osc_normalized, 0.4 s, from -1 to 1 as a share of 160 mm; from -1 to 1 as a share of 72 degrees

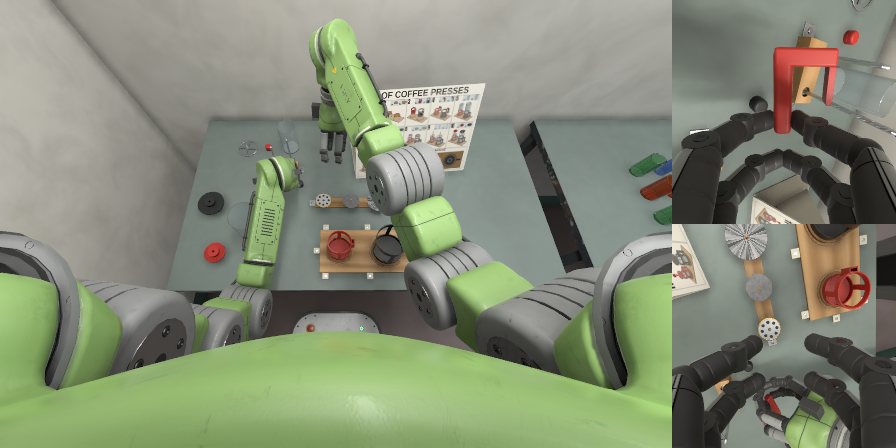R 560 5 277, -20 0 -98, -97 17 20, 33, tips 18 -25 146, 18 25 146, -18 25 147, -18 -25 147. L 594 149 126, 58 0 -82, 80 19 57, 7, tips 19 10 146, 18 -13 146, -18 -5 145, -18 4 145. Base. Head 0 66. Camera 94 1 849, 40 0 -91, 0 -100 0

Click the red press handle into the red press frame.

[0.024, 0.055, 0.028, 0.018, 0.005, 0.097, 0.47, 0.000, 0.000, 0.000, 0.000, 0.000, 0.000, 0.000, 0.000, 0.000, 0.000, 0.000, 0.000, -0.076, -0.240, 0.088, 0.296, -0.163, -0.315, 1.00, 0.000, 0.000, 0.000, 0.000, 0.000, 0.000, 0.000, 0.000, 0.000, 0.000, 0.000, 0.000, 0.000, 0.000, 0.000, 0.000, 0.000]
